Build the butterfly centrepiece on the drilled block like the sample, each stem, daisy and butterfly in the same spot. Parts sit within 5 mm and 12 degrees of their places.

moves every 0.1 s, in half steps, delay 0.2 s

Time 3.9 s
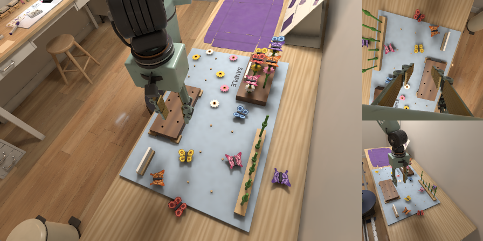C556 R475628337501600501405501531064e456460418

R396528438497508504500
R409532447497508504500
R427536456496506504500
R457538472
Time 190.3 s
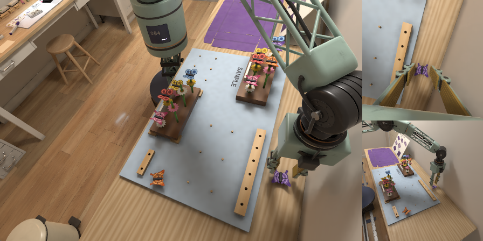C556 R558660301500600500596500473054e510536401

R500518500
R500516500
R500512500
hold
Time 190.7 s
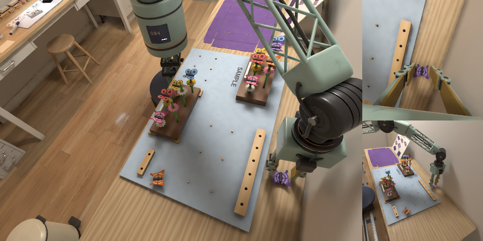C556 R558664301500600500596500473054e511538401

R500502500
R500500500500500500482
hold
hold
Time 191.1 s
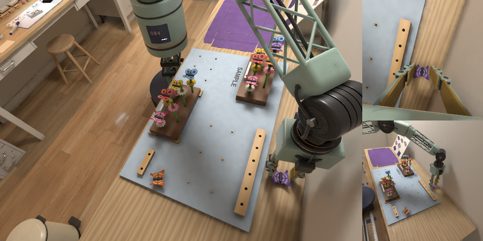C556 R558665301500600500596500473053e511538401

hold
hold
hold
R500486500
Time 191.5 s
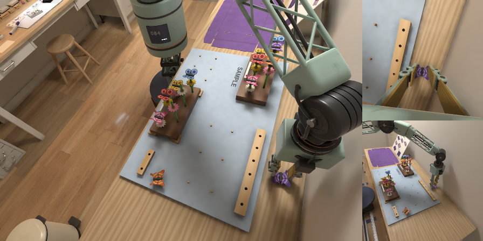C556 R558665301500600500596500473039e511539401

R498468501498502501497
R487450511498520501500
R476446523500540500500
R466452530502558499500
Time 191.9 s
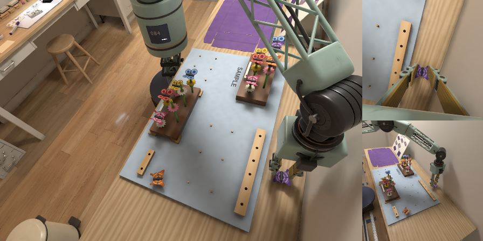C556 R558660302500600499595500467038e510533402

R461466535502566499500
R461476537502570499500
R459476538503570501500
R459472538503568501500
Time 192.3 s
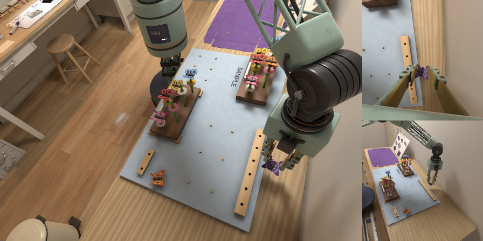C556 R551653308501600499575499434038e506521406

R461474537503568501500
R461474537503568501500
R460476536503570501500
R459476538503570501500
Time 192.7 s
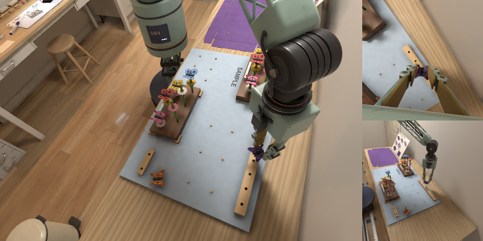C556 R542646317501600498528498404038e500503412

R459474538503568501500
R461476537503568501500
R460476536503570501500
R461474537504570500500
